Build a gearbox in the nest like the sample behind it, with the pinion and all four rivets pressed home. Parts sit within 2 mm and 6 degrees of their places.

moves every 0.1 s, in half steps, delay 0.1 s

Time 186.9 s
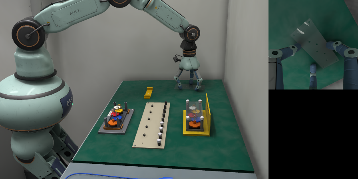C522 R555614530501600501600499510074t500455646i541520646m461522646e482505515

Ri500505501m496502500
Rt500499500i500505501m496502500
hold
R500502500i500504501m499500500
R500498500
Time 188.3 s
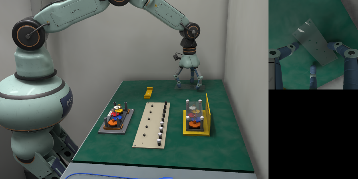C522 R555612530501600500600499510080t500452646i542524647m458524646e482504515

R510492502498476500500t500504500i496498500m505497500
R515492505500468500500t500498500i502501500m499501500
R520490504500462500500t500496501
R522492504500462500500i503502500
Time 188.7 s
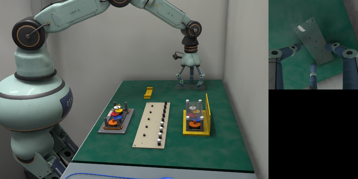C522 R558610530500600500595500530071t500456646i538522646m463522646e482506515

R520494504500464500500
R520496504500464500500
R518498503500464500500
R514502503500470500500
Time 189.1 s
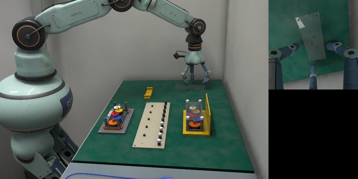C522 R562609531500600500583500556075t500454647i540523646m461523646e484511516

R510502502500478500500
R506504501500484500500
hold
hold
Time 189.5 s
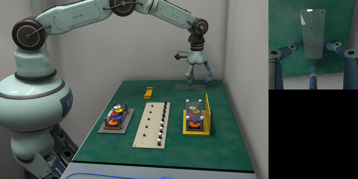C522 R564609531500600500573500568075t500454647i540523646m461523646e484514516

hold
R500510498
R500518498
R502520500
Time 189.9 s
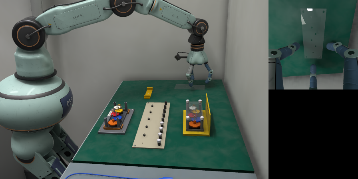C522 R564611531500600500573500568075t500454647i540523646m461523646e485515516

R502518500
R500516500
R498514500
hold
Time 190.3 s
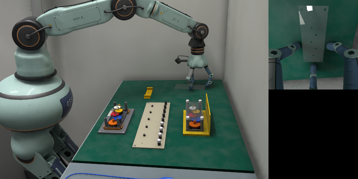C522 R564614531500600500573500568075t500454647i540523646m461523646e485518516

hold
hold
R483502505i501500501
R464502510
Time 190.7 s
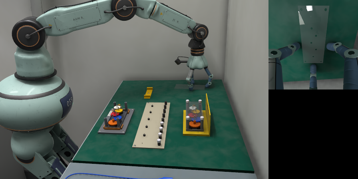C522 R563615531500600500574500568075t500454647i538524646m460523646e485516516

R452502516500498500500
R450502517500496500500i503499501
R454502516500492502500i504499501m500499501
R457504514500488502500
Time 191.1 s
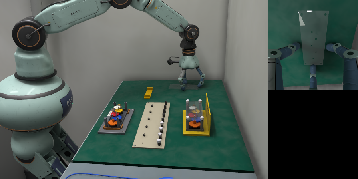C522 R553614535501600500572499570075t500454647i538524647m460524646e481505518

R453504514i505499501
R446504515m502499500
R443504514500498502500i504499500m504498500
R441504513m505498500
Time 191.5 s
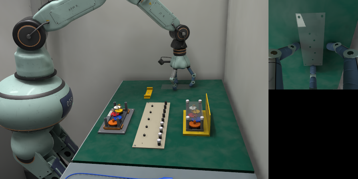C522 R542614538501600501569499572078t500454647i539523647m457524647e478495519

R441504513
R443504514i503499500m505497500
R443504514m505497500
R443504514m505497500
